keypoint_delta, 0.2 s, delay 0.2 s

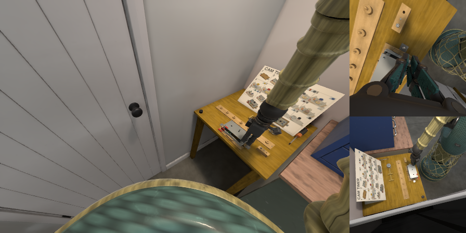R 394 542 349, 0 100 0, -72 0 -70, 8. Camera 1413, 0 72 70, 100 0 0

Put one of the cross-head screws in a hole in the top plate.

R490501497504501479497501517
